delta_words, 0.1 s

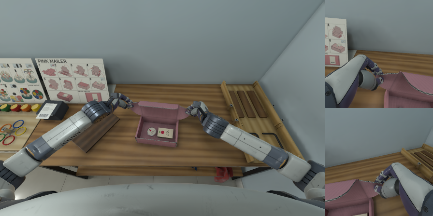R 135 568 387, -54 76 35, 53 0 85, 0, tips 15 38 124, 21 50 124, 4 55 125, -12 52 122, -28 51 109. L -169 568 428, 61 77 20, 31 0 -95, 0, tips 15 -39 123, 21 -51 125, 5 -56 125, -13 -49 122, -27 -51 109. Base. Head 0 54. Camera 1526, 0 81 58, 100 0 0

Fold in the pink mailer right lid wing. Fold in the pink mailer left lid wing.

R left 1 near 2 tipaway 2 cw 4 tipleft 2t502518492i499492496m501495498r501495498l500500500 L near 4 tipaway 1 ccw 4 tipright 3t502482493i499511495m500507497r500500500l500500500 B500500500 E499500
